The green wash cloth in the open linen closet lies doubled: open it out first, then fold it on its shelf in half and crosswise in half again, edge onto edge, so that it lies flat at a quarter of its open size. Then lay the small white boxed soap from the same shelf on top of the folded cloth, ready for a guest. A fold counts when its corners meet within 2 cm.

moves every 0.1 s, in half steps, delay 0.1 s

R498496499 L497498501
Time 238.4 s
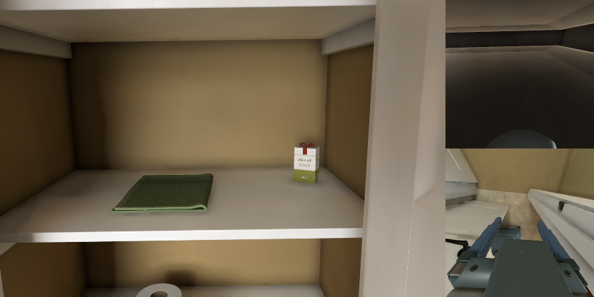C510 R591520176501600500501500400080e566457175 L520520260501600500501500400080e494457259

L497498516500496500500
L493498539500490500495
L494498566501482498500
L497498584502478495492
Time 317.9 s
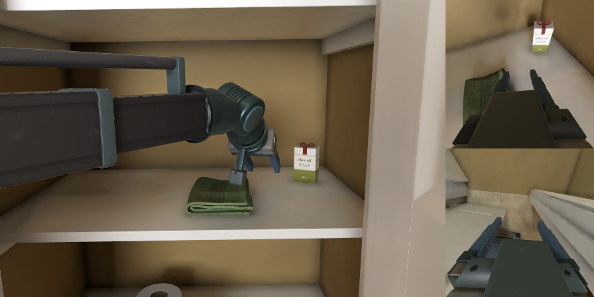C510 R591572176501600500501500400080e566509175 L525545440528557577594500466060e493509372

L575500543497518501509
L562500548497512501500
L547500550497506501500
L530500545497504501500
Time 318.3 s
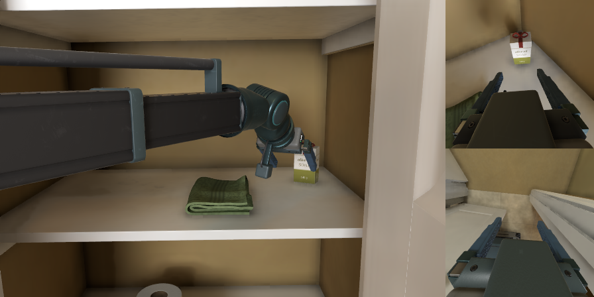C510 R591572176501600500501500400080e566509175 L540546449536558573590500456076e504509385

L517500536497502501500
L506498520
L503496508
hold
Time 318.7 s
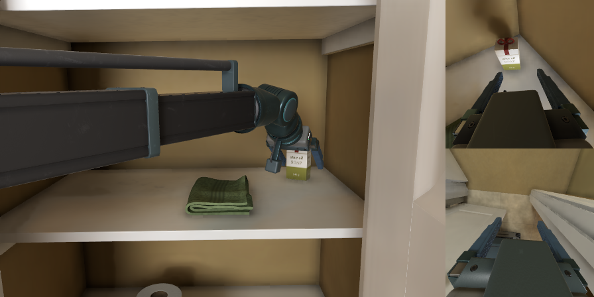C510 R591572176501600500501500400080e566509175 L544547456536560572589500455076e506509391

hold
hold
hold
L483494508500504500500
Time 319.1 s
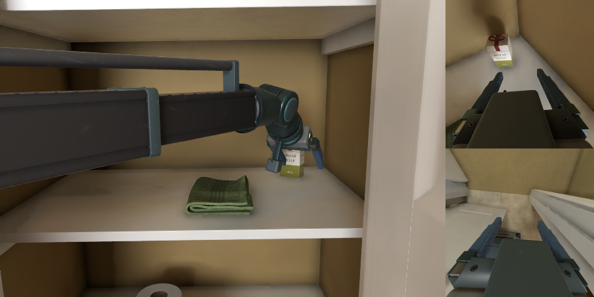C510 R591572176501600500501500400080e566509175 L544547456536560572589500455076e506509391

L469494519500506500500
L465496534500508500500
L470496546500508500500
L483496547
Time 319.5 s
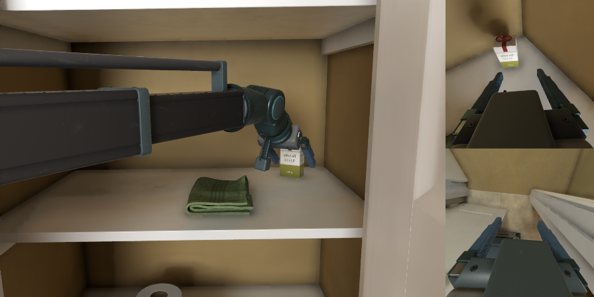C510 R591572176501600500501500400080e566509175 L539547462539560570587500451076e499509398

L496494538500502500500
L503494523
L501494512
hold
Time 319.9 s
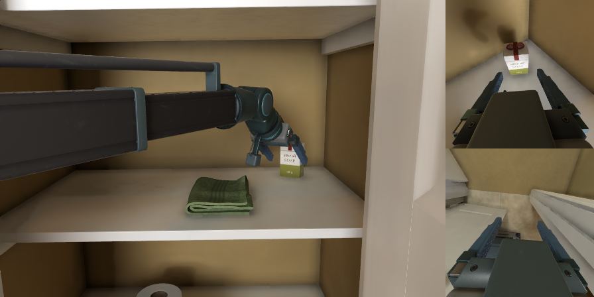C510 R591572176501600500501500400080e566509175 L538547469540560569586500450076e499509404

hold
hold
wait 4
L503496508498500499497
L506496520
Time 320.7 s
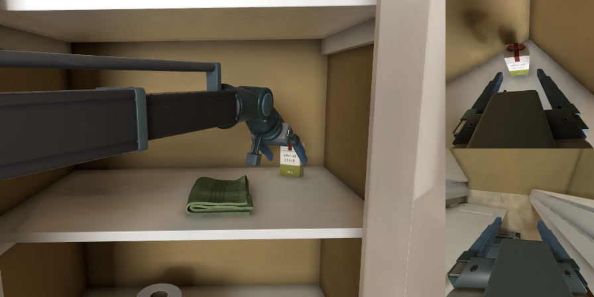C510 R591572176501600500501500400080e566509175 L538547470540560569586500450076e499509405

L509496533
L512496536
L517496536
L518496532500498500497
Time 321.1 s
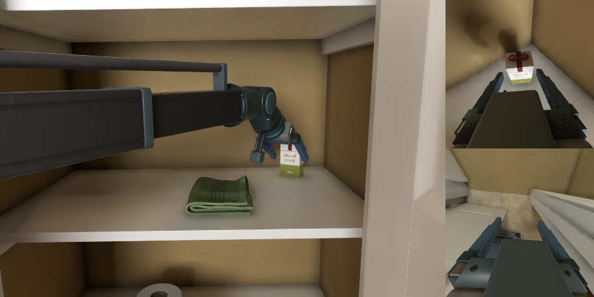C510 R591572176501600500501500400080e566509175 L541547478540560569586500450073e503509413

L515494524
L512494517500500500497
L507494508
L503494503500500500497
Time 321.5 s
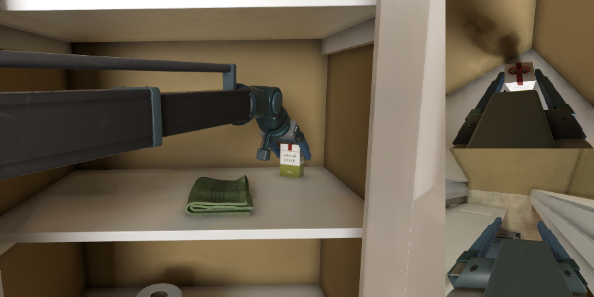C510 R591572176501600500501500400080e566509175 L544548482540561569587500450067e506509417

hold
L498494499500500500497
hold
L498494499500500500497
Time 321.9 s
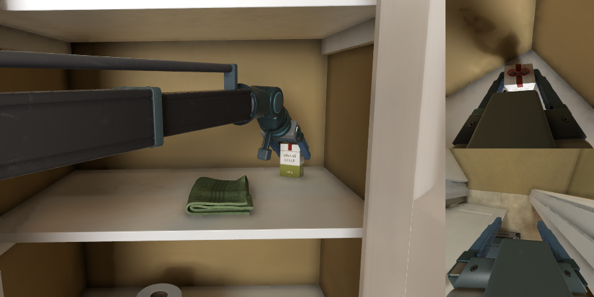C510 R591572176501600500501500400080e566509175 L545548482540561569587500450061e506509417

hold
L499494497500500500497
hold
L499494497500500500497
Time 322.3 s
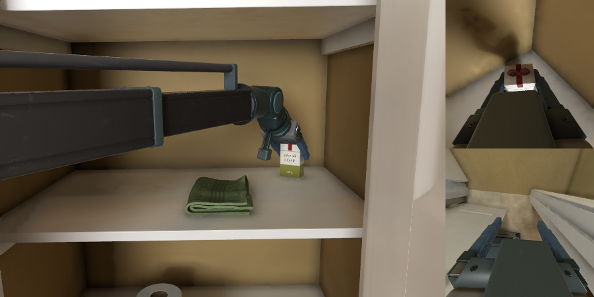C510 R591572176501600500501500400080e566509175 L545547482540561569587500450055e506509417

hold
L498494499500500500497
hold
hold
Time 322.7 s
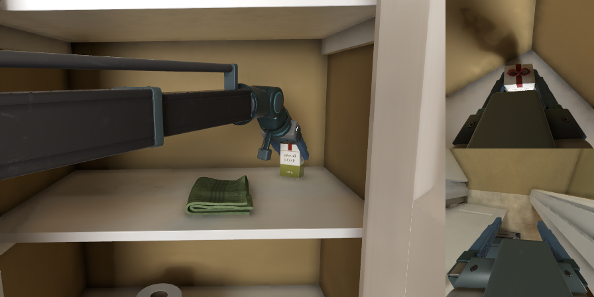C510 R591572176501600500501500400080e566509175 L545547482540560569587500450052e506509417

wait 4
R499486497e500490500 L498486499e500490500
R499474497e500478500 L498472499e500478500
R498468499e500472500 L497464497e500472500
R498476499e500478500 L497472497e500478500
R498488499
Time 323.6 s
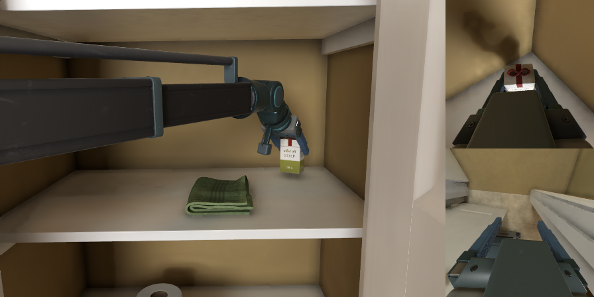C510 R591568176501600500501500400080e566504175 L544543482540561569587500450052e506504417

hold
hold
hold
L489482491505498498500
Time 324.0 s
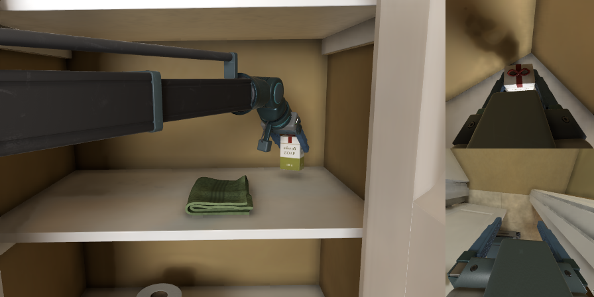C510 R591567176501600500501500400080e566504175 L545543483540561569587500450052e506504417

L478472481511496494500
L463460466515492491500
L451456458518490490500
L442462449515484491500
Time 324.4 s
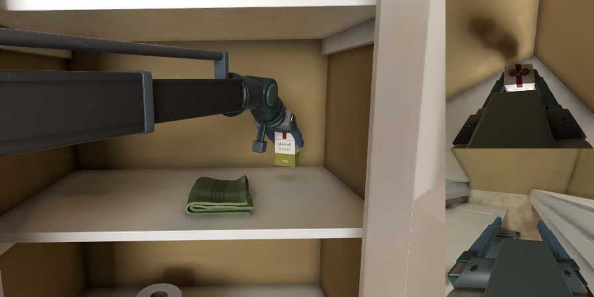C510 R591567176501600500501500400080e566504175 L538537477539551577589500454052e500504407

L433472443511476496500
L432480443508472497500
L433484443505470498500
L434486446503470499500
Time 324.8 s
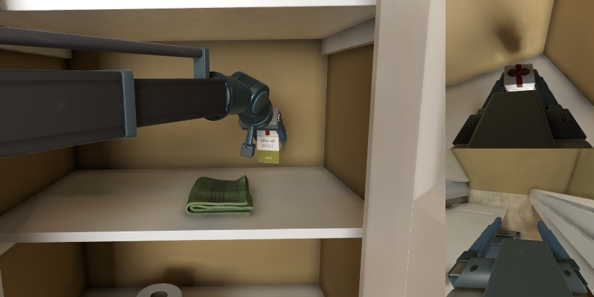C510 R591567176501600500501500400080e566504175 L524533465525545586596500472052e494504390

L433488443503470499500
L432490443503474499500
L432492441502480501500
L433498443497490501500
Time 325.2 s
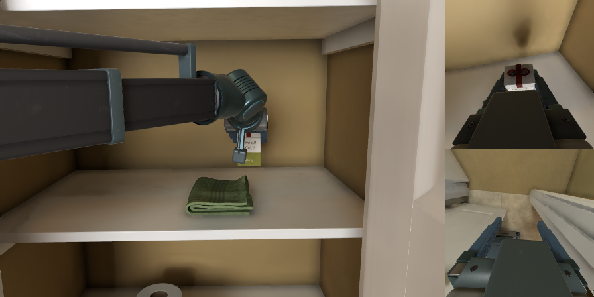C510 R591567176501600500501500400080e566504175 L510532453509543590600500490052e490504376

L436506447496496500500
L446516455489498500500
L459524464484500501500
L476530476481500502500
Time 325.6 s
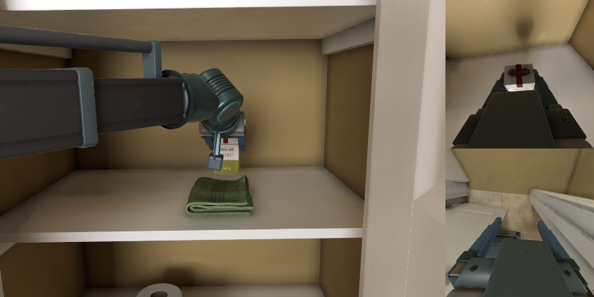C510 R591567176501600500501500400080e566504175 L499536443507550586600500492052e480504368

L486530487481500502500
L494526495484500501500
L496518498487500500500
L498508499
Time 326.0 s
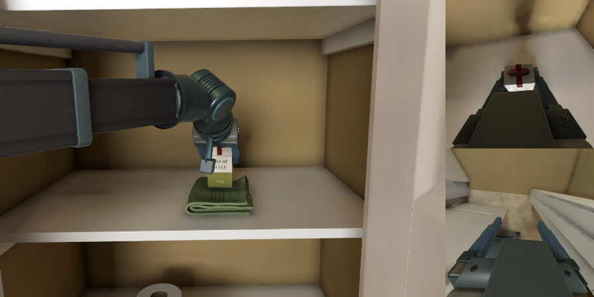C510 R591567176501600500501500400080e566504175 L497542442506560580600500492052e479504370

hold
L497496497
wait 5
L498498499498500499500
hold
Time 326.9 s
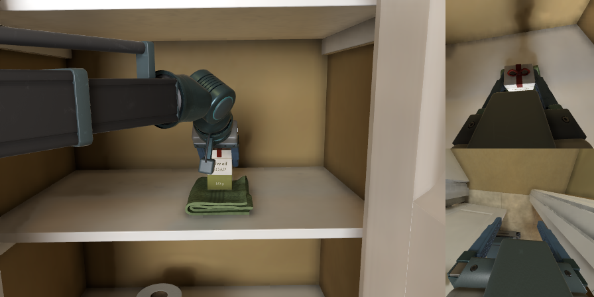C510 R591567176501600500501500400080e566504175 L497543442506560579600500492052e479504371

hold
hold
L498496499500500500524
hold
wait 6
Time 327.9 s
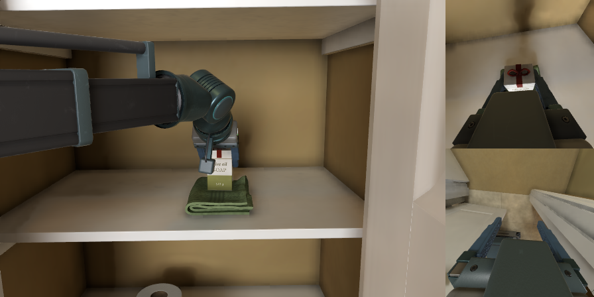C510 R591567176501600500501500400080e566504175 L497543442507561579600500492052e479504371

hold
hold
hold
hold
L497494488
